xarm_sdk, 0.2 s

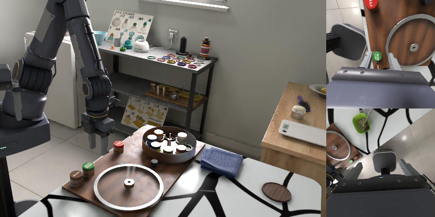R 443 44 328, 0 0 -100, 0 -100 0, 110. L 339 341 107, 0 1 -100, 93 36 1, 47. Base. Camera 1133 45 655, -75 52 -42, 53 84 9
right.set_servo_cartesian([443.4, 44.1, 328.4, 179.9, 0.1, 0.0])
right.set_gripper_position(850)
left.set_servo_cartesian([338.9, 341.4, 107.5, 179.6, -0.4, 110.8])
left.set_gripper_position(362)
base.move(0.0, 0.0, 0.0)

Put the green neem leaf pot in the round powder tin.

right.set_servo_cartesian([443.8, 43.8, 328.2, 180.0, 0.0, 0.0])
left.set_servo_cartesian([341.2, 307.9, 80.7, 180.1, 0.0, 105.3])
